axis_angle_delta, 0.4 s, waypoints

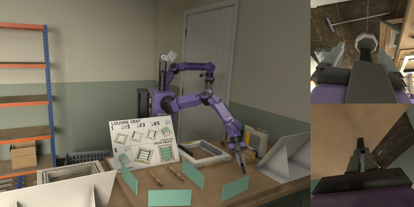R 370 -800 113, 16 -40 -90, 85 -41 33, 15. L 523 182 371, 0 0 -100, 0 -100 0, 94. Base. Camera -292 -1908 708, 15 97 -22, 99 -14 3

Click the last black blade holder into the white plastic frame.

right position: -12.3 14.0 3.4; rotation: 0.10 0.46 0.88 30.5; gripper: 0.1
left position: 0.0 -0.1 0.0
base: 0.0 0.0 0.0
